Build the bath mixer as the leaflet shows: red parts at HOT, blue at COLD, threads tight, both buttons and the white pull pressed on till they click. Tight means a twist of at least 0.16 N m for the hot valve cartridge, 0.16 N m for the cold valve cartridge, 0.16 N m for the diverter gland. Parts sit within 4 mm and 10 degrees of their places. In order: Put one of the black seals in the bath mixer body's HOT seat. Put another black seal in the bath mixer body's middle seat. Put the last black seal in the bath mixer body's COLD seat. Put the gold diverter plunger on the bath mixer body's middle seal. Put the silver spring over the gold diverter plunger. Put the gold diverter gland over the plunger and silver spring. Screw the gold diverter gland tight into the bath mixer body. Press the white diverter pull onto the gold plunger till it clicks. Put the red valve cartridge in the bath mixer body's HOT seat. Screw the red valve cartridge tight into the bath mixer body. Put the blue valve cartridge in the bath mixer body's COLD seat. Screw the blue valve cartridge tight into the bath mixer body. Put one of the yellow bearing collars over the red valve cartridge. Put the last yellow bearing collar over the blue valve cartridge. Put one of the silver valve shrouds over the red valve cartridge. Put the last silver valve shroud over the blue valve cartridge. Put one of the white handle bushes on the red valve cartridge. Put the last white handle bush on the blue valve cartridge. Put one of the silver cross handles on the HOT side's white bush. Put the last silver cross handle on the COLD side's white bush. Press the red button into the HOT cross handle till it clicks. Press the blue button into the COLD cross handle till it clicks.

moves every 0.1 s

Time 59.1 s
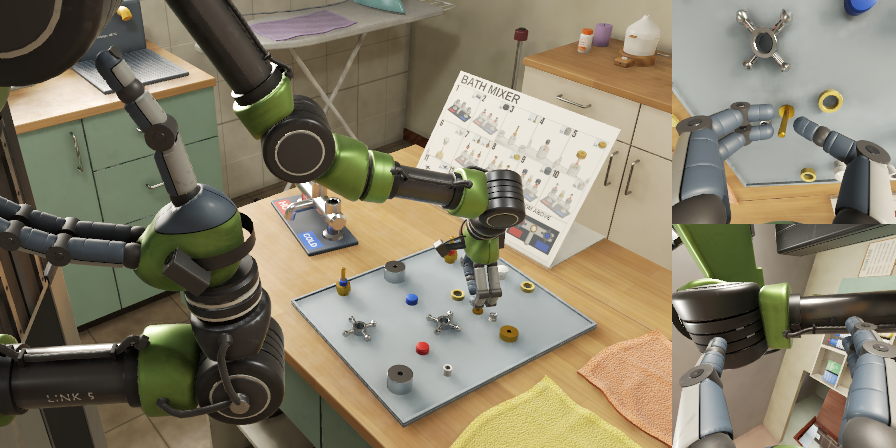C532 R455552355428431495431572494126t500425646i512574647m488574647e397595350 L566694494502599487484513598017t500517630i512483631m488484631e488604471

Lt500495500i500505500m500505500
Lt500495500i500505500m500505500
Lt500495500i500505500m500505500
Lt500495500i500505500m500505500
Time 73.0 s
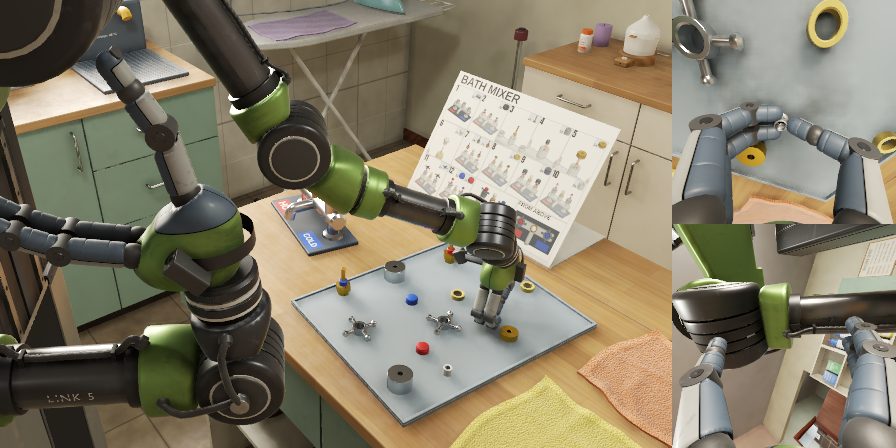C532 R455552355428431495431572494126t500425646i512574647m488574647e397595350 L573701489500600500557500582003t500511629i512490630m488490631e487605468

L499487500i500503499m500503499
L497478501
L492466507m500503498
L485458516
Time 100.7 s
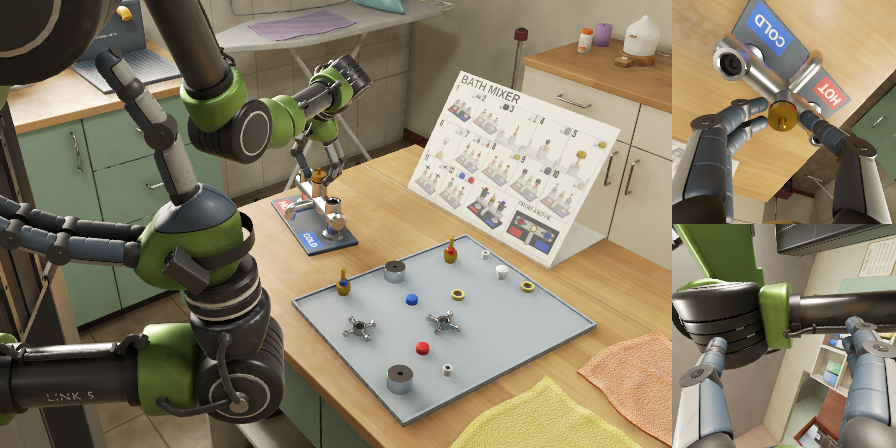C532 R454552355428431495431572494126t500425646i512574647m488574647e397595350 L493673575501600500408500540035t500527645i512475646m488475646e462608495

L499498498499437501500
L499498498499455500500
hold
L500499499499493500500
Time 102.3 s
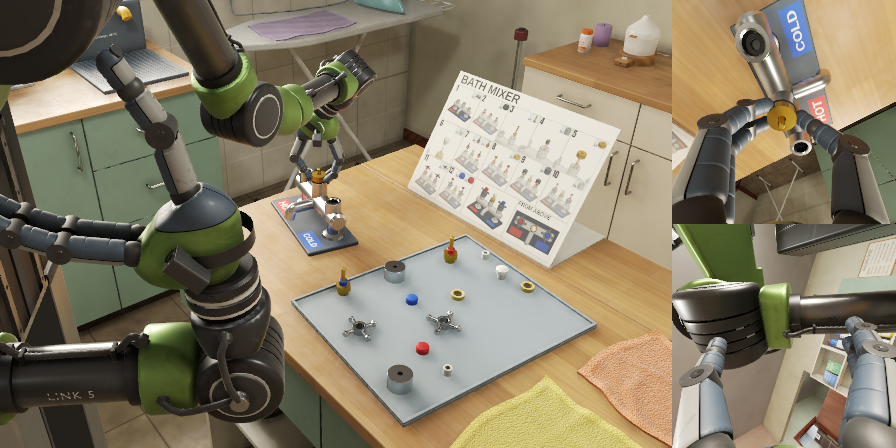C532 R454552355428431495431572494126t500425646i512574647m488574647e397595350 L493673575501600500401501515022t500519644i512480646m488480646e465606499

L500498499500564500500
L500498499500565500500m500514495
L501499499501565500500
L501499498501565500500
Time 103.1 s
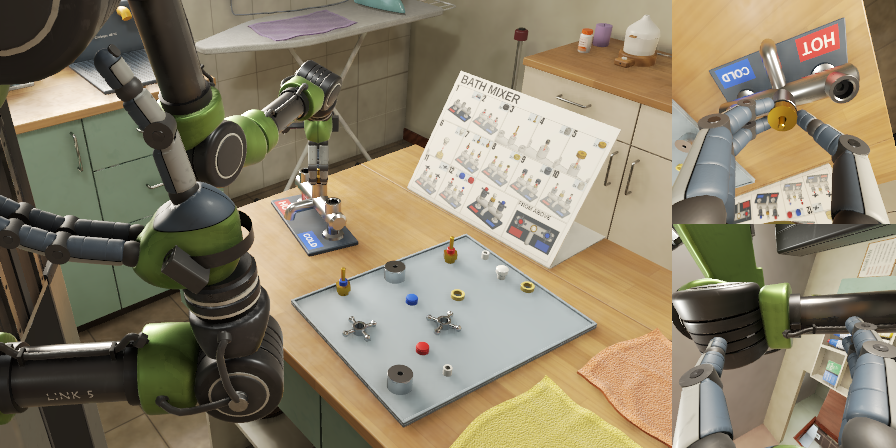C532 R454552355428431495431572494126t500425646i512574647m488574647e397595350 L493673575499600499509501600022t500520645i512481646m488481646e452614482

hold
L500498498501508499500
hold
hold
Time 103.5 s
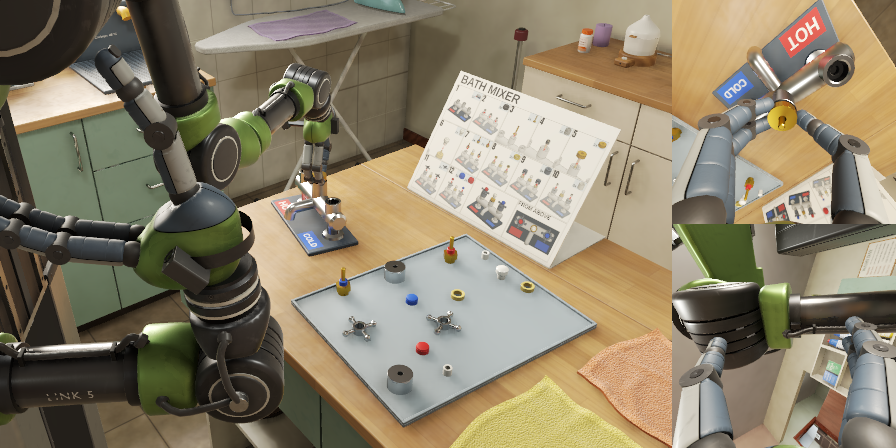C532 R454552355428431495431572494126t500425646i512574647m488574647e397595350 L493673575500600500529500596022t500520645i512481646m488481646e451614480

hold
L500498498500498499500t500487495i500510497m500510497
L500499498500496500500t500495499i500504499m500503499
L500499498500493500500t500501500i500499500m500499500
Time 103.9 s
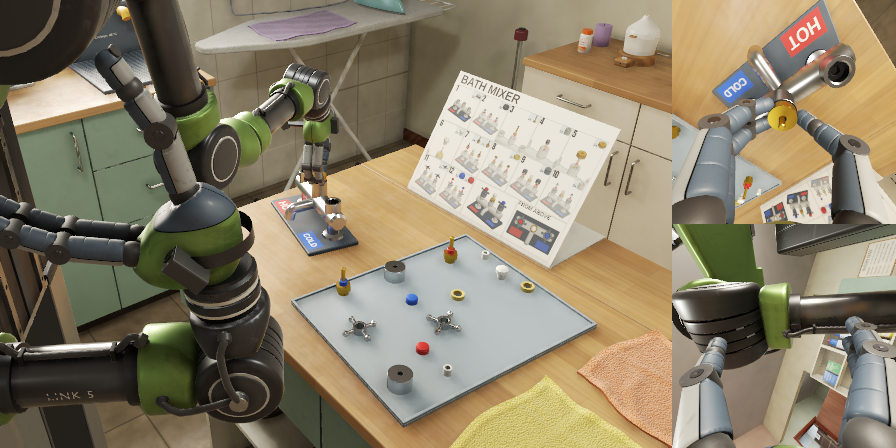C532 R454552355428431495431572494126t500425646i512574647m488574647e397595350 L493673575500600500527500596024t500521645i512480646m488480646e451614480

L499499498500488500500t500502500i500498500m500498500
L499500498499472500500t500503500i500497500m500497500
L499500498499454500500t500503500i500496500m500496500
L499499499500441500500
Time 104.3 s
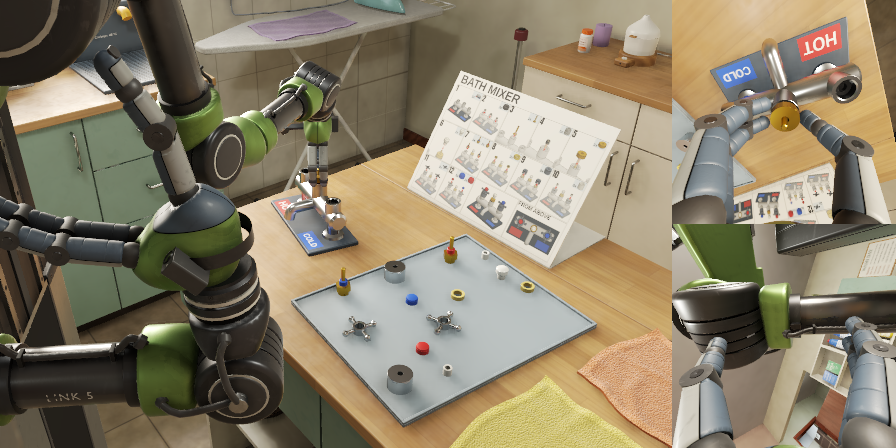C532 R454552355428431495431572494126t500425646i512574647m488574647e397595350 L493673574500600499491501600032t500526645i512477647m488476646e452614482

L499499500501435501500t500501499
L499498500501434501500
L500499500501433501500i500499500
L500499500500434501500t500501501i500499500m500499500
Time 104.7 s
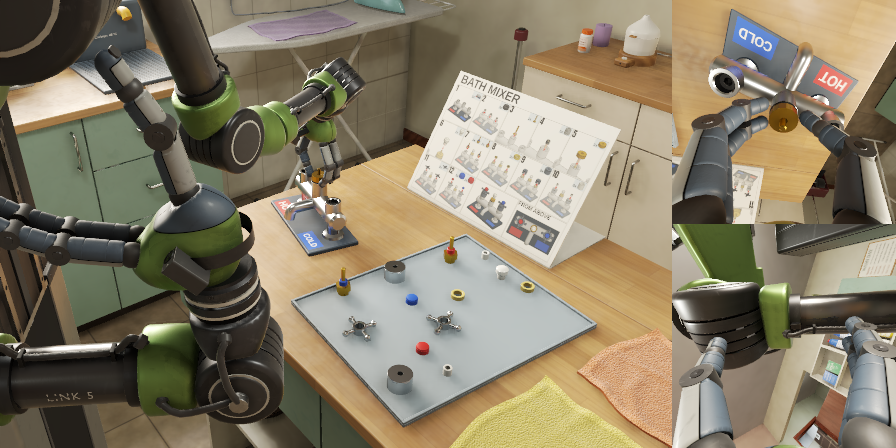C532 R454552355428431495431572494126t500425646i512574647m488574647e397595350 L493673575501600500424500565034t500526644i512475647m488475646e459611489

L500499500500434501500i500499500
L499498499499434500500
L499498498499437500500
L499498498499456500500
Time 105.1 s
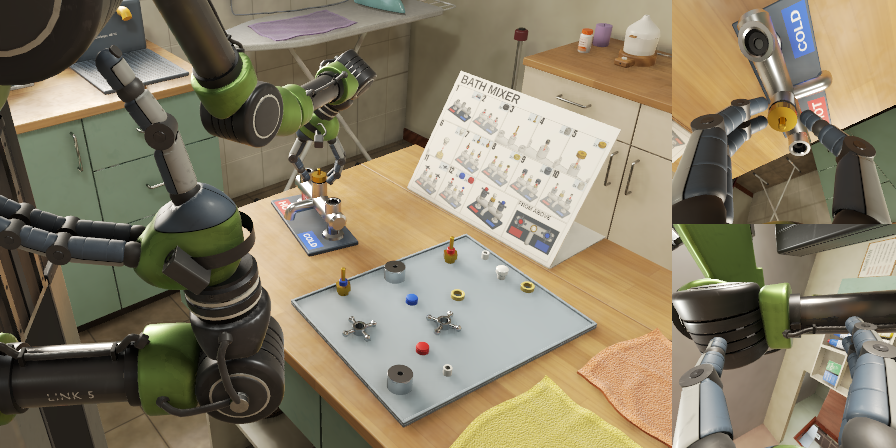C532 R454552355428431495431572494126t500425646i512574647m488574647e397595350 L493673575500600501400500494035t500527646i512474647m488474646e465605501

L499498499499477501500
hold
hold
hold
L500499498500501499500t500496500i500504500m500504500
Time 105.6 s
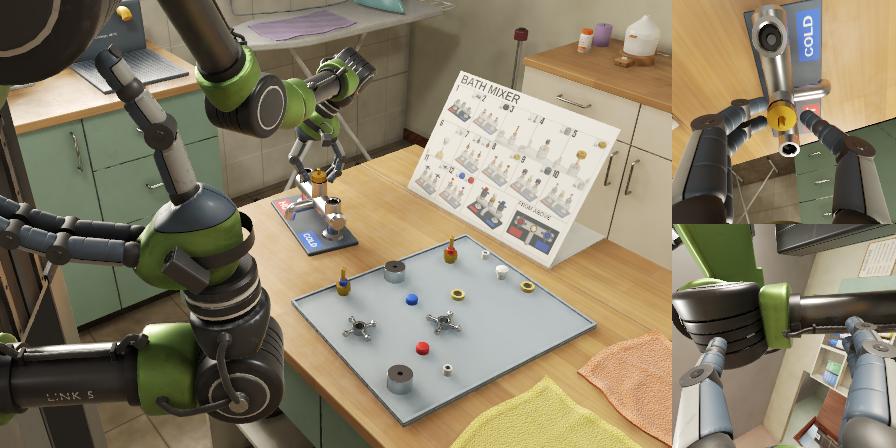C532 R454552355428431495431572494126t500425646i512574647m488574647e397595350 L493673575499600500402499483035t500527646i512474647m488474646e467603504

L500499499500502499500t500495500i500505500
L499499499500504500500t500495500i500505500m500504500
L499499499500505500500t500495500i500505500m500504500
L499499499500507500500t500498500i500501500m500501500
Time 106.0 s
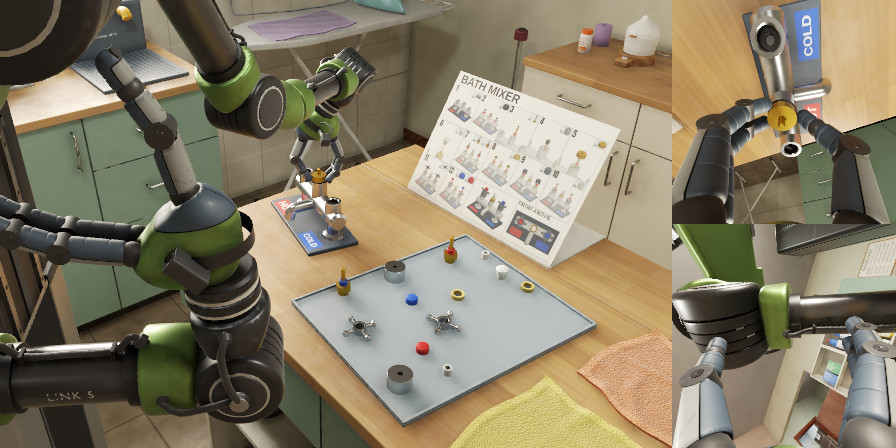C532 R454552355428431495431572494126t500425646i512574647m488574647e397595350 L493673575500600500401500486026t500522646i512479647m488478647e466604504

L499500499500512500500t500491497i500507498m500506498
L500500499500529500500t500483493i500514495m500513496
L500499499501546500500t500479491i500517494m500516495
L500499499501559499500t500481492i500515495m500515495
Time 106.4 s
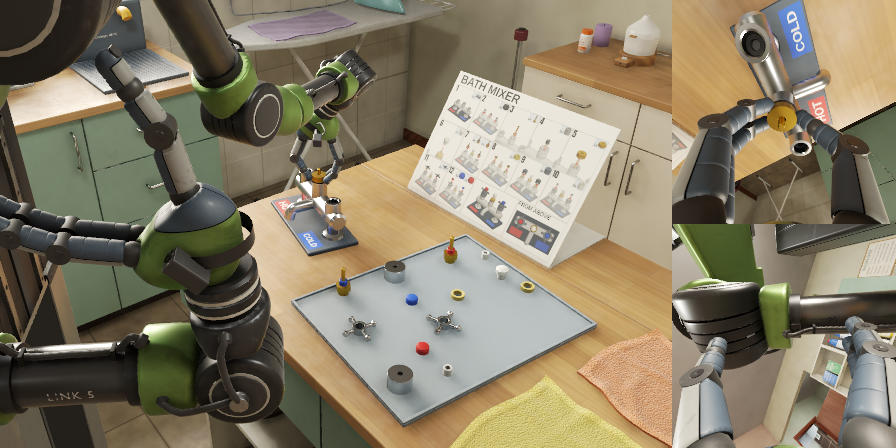C532 R454552355428431495431572494126t500425646i512574647m488574647e397595350 L493673575500600499401500514023t500520645i512481646m488479646e465606500

L500499500501564500500t500482492i500514495m500514495
L501499499501565500500i500513495
L501499499501566500500t500483493
L501499499501566500500
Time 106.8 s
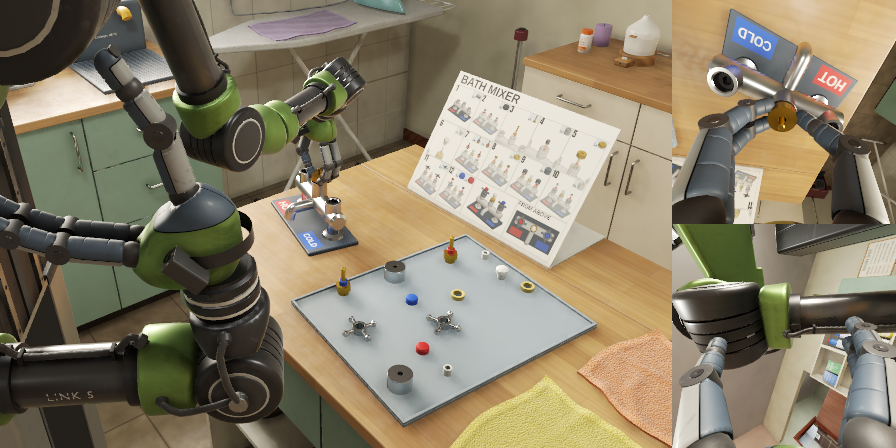C532 R454552355428431495431572494126t500425646i512574647m488574647e397595350 L493673575500600499438501578023t500520645i512481646m488480646e458611489

L501498499501566500500t500481492
L501498498501565499500
L501498498501561499500
L501498498502544499500t500480492i500514495m500514495
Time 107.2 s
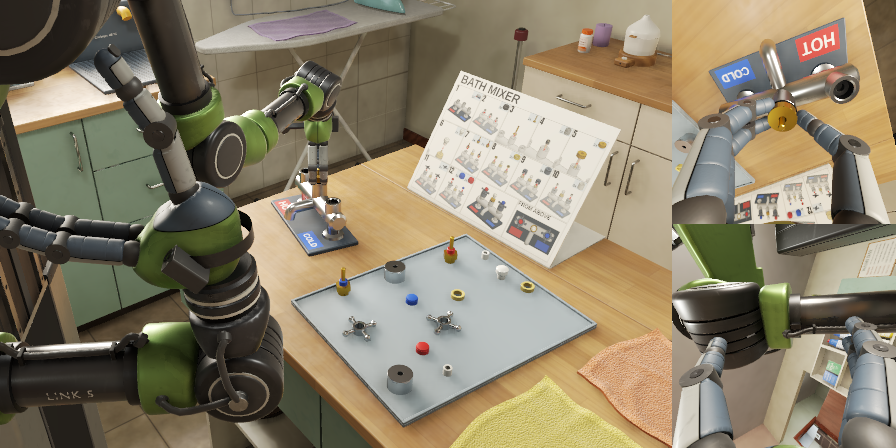C532 R454552355428431495431572494126t500425646i512574647m488574647e397595350 L493673575499600499509501600022t500520645i512481646m488480646e452614482

hold
L500498498501508499500
hold
hold
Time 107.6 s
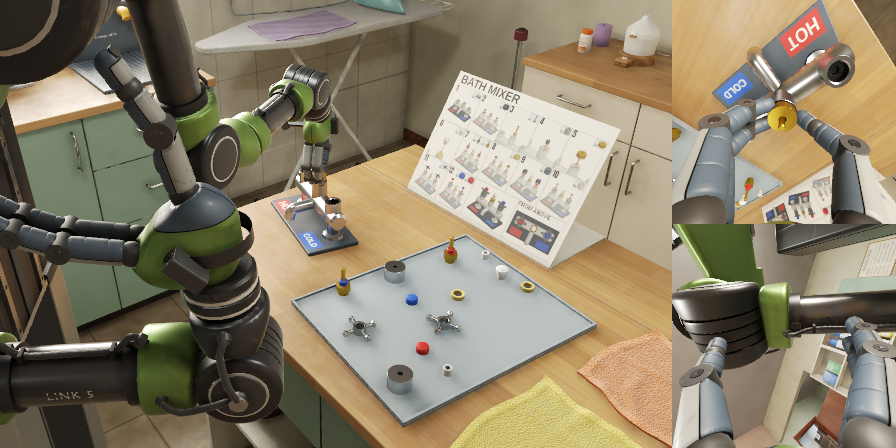C532 R454552355428431495431572494126t500425646i512574647m488574647e397595350 L493673575500600501529500596022t500520645i512481646m488480646e451614480

L500498498500498499500t500485494i500510496m500511496
L500498498499497499500t500495498i500504499m500504499
L500498498499494499500t500501500i500499500m500499500
L500498498500488500500t500502500i500498500m500498500
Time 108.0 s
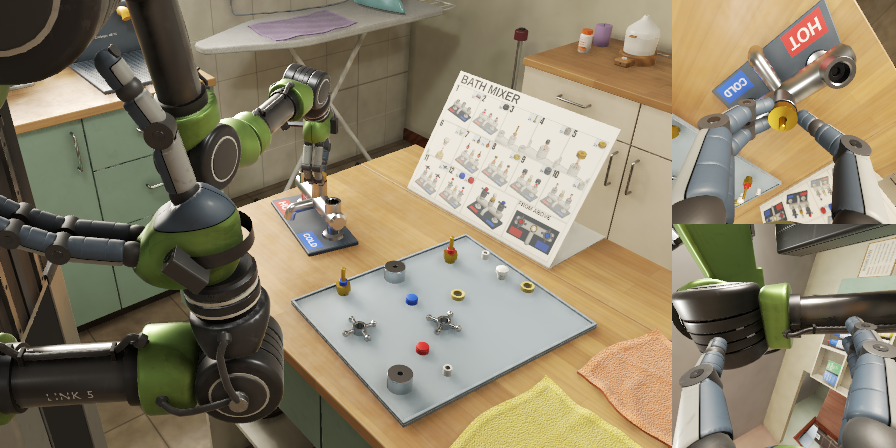C532 R454552355428431495431572494126t500425646i512574647m488574647e397595350 L493673575500600500526500597025t500522645i512481646m488479646e451614480

L500499498500471500500t500502500i500497500m500497500
L500499498500453501500t500502500i500497500m500497500
L499500499500440500500m500498500
L499499500500435501500
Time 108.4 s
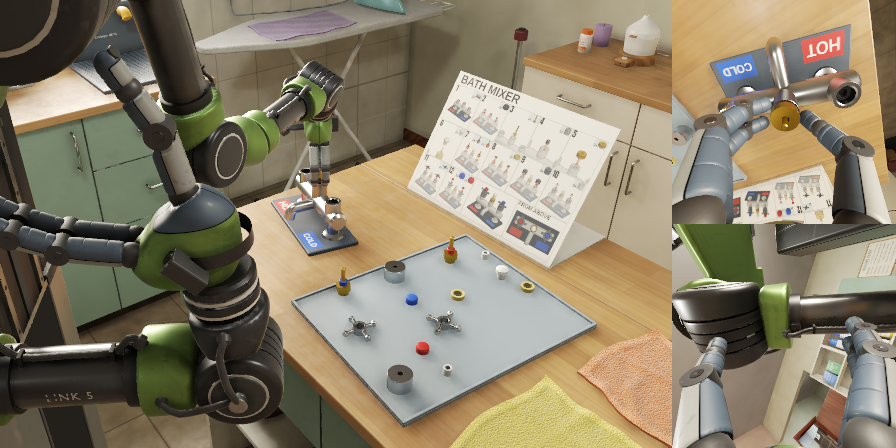C532 R454552355428431495431572494126t500425646i512574647m488574647e397595350 L493673574500600499481501598031t500525645i512477646m488476646e453613483

L499499500500434500500
L500498500500434501500i500499500
L500499499500434501500t500501500i500498500m500499500
L500498499500434501500i500498500
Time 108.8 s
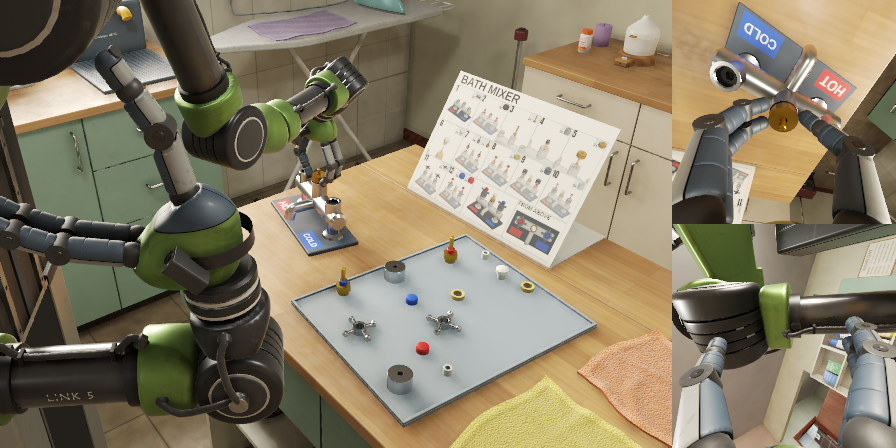C532 R454552355428431495431572494126t500425646i512574647m488574647e397595350 L493673575501600500418501557032t500525645i512476646m488476646e461610492

L500499499500434501500i500498500m500498500
L499498499499438500500t500501500
L499498499499456500500
L498498499499477500500
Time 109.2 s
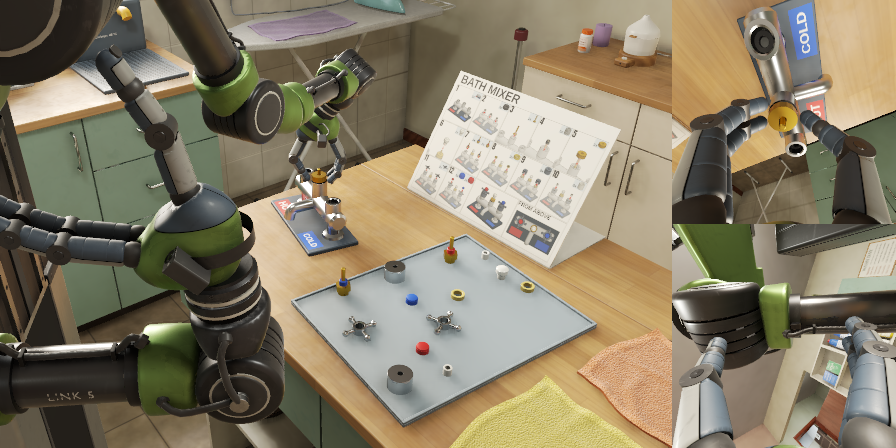C532 R455552355428431495431572494126t500425646i512574647m488574647e397595350 L493673575500600501401500489035t500527645i512474646m488474646e466604503

L499499498
hold
hold
hold
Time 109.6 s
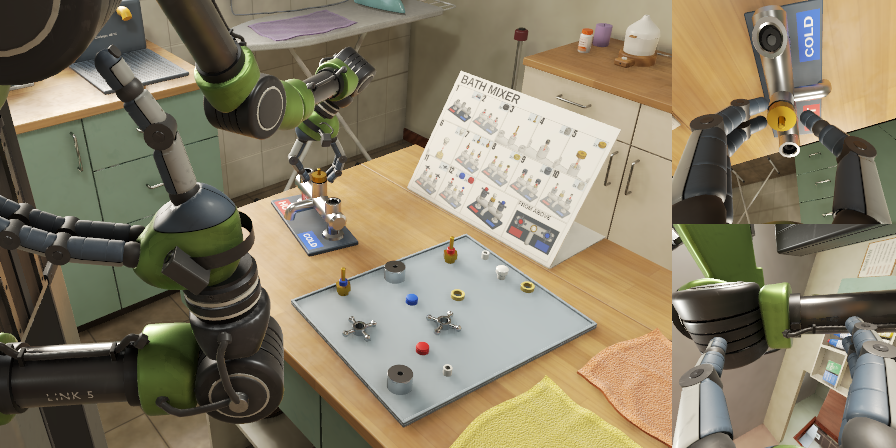C532 R454552355428431495431572494126t500425646i512574647m488574647e397595350 L493673574500600500402500483035t500527645i512474646m488474646e466604504

hold
Lt500496500i500504500m500507500
L500499499500502500500m500509500
L500499499500503500500t500496500i500504500m500504500
L499499499500505500500t500496500i500504500m500498500
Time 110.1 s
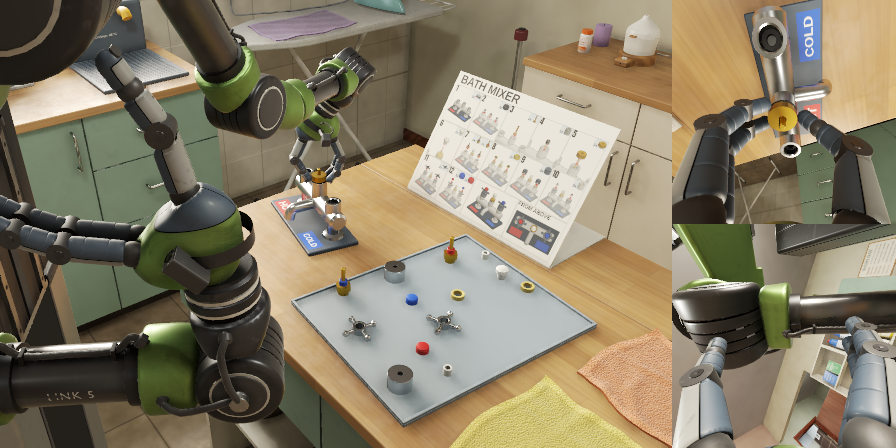C532 R454552355428431495431572494126t500425646i512574647m488574647e397595350 L493673575500600500401500484028t500523645i512478646m488479646e466604504

L499499499500507500500t500496500i500504500
L499499499500513500500t500501500i500501500m500500501
L499499500500529500500t500492497i500506498m500508498
L499499500500546500500t500483493i500513495m500516495
